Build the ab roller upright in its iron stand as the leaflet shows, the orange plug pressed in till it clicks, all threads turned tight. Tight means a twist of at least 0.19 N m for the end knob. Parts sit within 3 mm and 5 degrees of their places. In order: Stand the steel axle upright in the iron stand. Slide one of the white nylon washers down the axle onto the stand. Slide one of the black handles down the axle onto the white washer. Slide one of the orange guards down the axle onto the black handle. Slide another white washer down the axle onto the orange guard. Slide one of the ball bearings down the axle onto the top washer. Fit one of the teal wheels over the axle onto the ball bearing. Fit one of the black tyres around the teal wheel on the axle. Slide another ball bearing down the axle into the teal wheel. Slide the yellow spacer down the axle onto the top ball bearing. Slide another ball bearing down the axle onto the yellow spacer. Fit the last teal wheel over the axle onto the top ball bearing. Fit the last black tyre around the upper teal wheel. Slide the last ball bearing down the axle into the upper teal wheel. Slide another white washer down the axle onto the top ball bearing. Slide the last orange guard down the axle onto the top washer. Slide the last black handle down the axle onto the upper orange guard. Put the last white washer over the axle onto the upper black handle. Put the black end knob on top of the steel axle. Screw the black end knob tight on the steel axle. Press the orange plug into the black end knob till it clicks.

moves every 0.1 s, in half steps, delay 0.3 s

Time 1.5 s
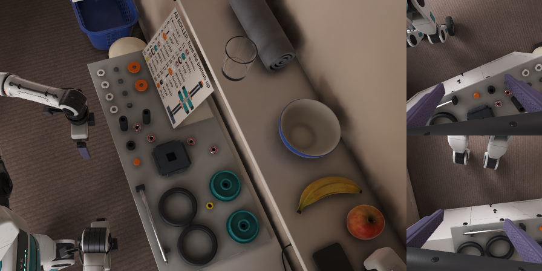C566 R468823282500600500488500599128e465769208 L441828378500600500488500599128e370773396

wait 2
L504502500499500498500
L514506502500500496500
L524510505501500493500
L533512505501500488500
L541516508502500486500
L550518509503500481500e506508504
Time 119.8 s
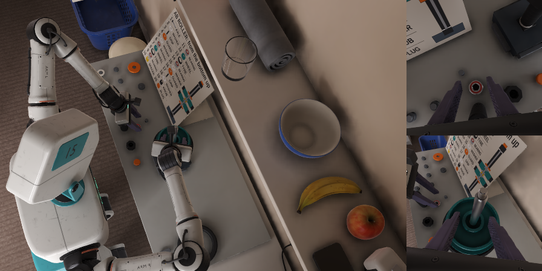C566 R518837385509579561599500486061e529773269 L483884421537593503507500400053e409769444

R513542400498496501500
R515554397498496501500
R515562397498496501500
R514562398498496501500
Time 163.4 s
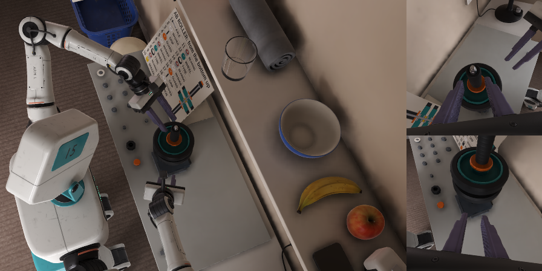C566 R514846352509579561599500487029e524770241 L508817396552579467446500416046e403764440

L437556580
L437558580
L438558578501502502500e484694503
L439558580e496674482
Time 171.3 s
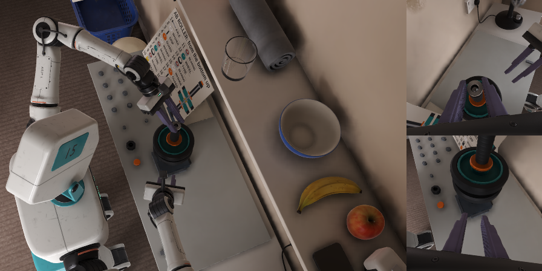C566 R514846352509579561599500487029e524770241 L520810386552579467446500416033e417762440

hold
hold
hold
L500500500
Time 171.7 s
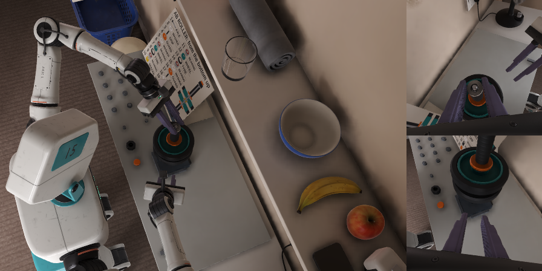C566 R514846352509579561599500487029e524770241 L520814386552579467446500416033e417763440

hold
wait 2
L492488506
L480476513
L465460520
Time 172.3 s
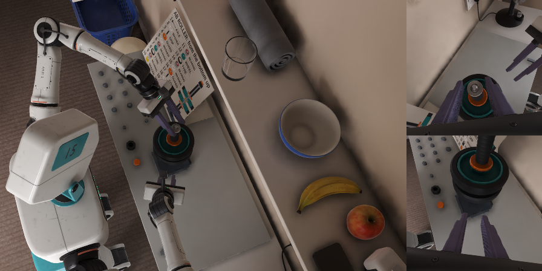C566 R514846352509579561599500487029e524770241 L520814386552579467446500416046e417763440

L453456527502504504510
L443486530508512512500
L437526530516522521500
L433564527523530527500
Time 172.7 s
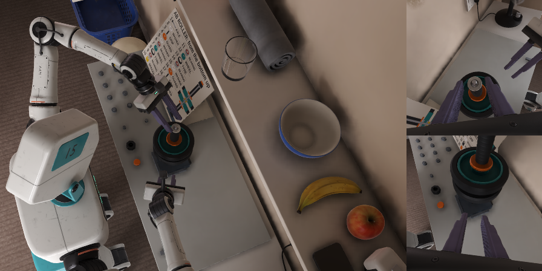C566 R513846352509579561599500487029e524770241 L513806390551579467445500416046e410765441

L433590526526534530500e516510506
L437602521528538529500e524508505
L443604519528542525500e528506503
L449606514529542520500
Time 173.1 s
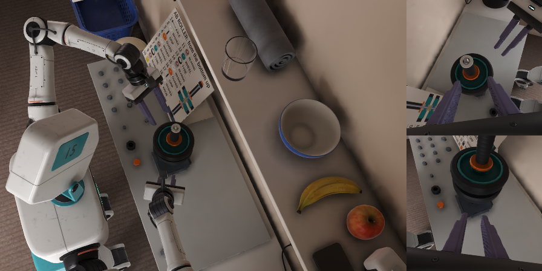C566 R514846352509579561599500487029e524770241 L500815395533590470432501427056e410767443

L456606509526542515500
L459606505522542510500
L460606504517542508500
L463606501513540505500e528526509
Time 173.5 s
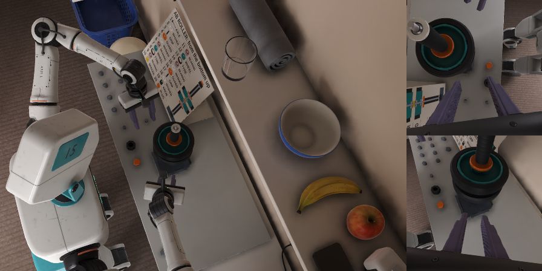C566 R514846352509579561599500487029e524770241 L488839399509598484412501452056e416768443

L467606499512538501500e528530509
L471602498509534500500e531526506
L475592498507528501500e535524504
L485570500504516500500e529518502
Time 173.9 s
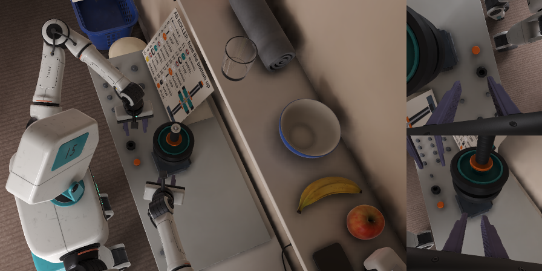C566 R514846352509579561599500487029e524770241 L480862399501600495402500482056e422773445

L494546501502506499500e523504497
L500520500e512498497
L500504500e502498499
L500500500
